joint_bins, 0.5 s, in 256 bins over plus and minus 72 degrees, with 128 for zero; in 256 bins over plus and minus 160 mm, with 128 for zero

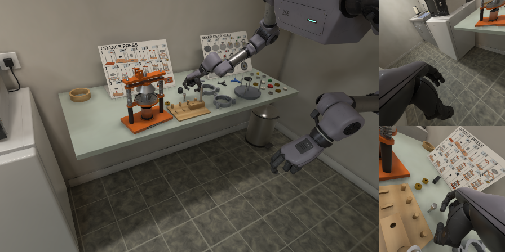R joints -39 30 103 -14 -48 80, 238 -481 852, 0 3 -100, 66 -75 -3, 14, tips 15 26 108, 23 67 109, 5 44 74, -11 40 66, -27 37 59. L joints -48 12 139 15 -60 5, 200 256 947, -14 -15 -98, -99 10 12, 59, tips 15 -9 124, 24 -84 125, 5 -84 126, -11 -40 66, -27 -37 60. Torso joints 690. Base. Camera 713 649 1479, -31 -75 -58, -94 35 6

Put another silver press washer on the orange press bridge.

129 106 116 102 119 158 38 128 128 128 128 128 128 128 128 128 128 128 128 128 128 128 128 128 128 128 128 128 158 128 128 128 128 128 128 128 128 128 128 128 128 128 128 128 128 128 128 128
